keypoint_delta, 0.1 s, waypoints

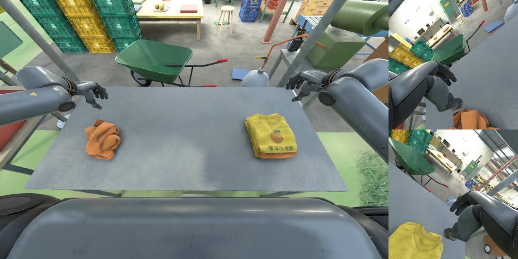R 416 381 420, 1 98 18, 0 -18 98, 45, tips 16 16 124, 26 77 124, 6 78 124, -15 78 121. L -431 440 427, 0 100 3, -1 3 -100, 45, tips 17 -17 124, 26 -78 125, 6 -79 125, -16 -81 121. Base. Head 0 58. Camera 649, 0 85 53, 100 0 0

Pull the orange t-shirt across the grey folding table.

R500500500500501496500499504t500500500i500501500r500500500 L459507486501502507500494518t500504500i500498500m500499500r500500500 B500500500 E499500
